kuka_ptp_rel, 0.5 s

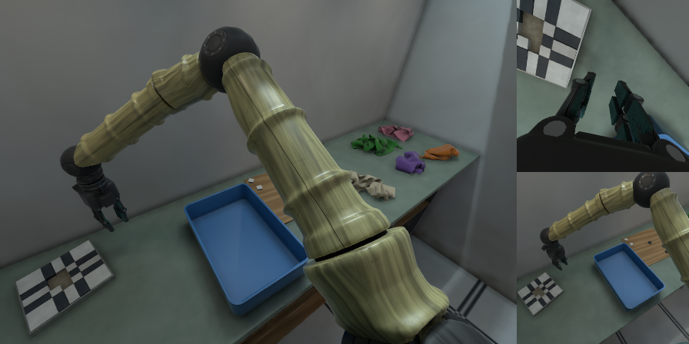R joints 119 8 45 88 -53 -56 34, 793 58 147, 1 1 -100, 38 -93 -1, 36. Torso joints 664. Base. Camera 122 -50 707, 66 -46 -60, -57 -82 0

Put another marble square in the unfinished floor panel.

PTP_REL {A1 3.13, A2 10.63, A3 -3.46, A4 7.11, A5 -3.59, A6 0.41, A7 -7.34}
SET_torso({t1 -2.1})
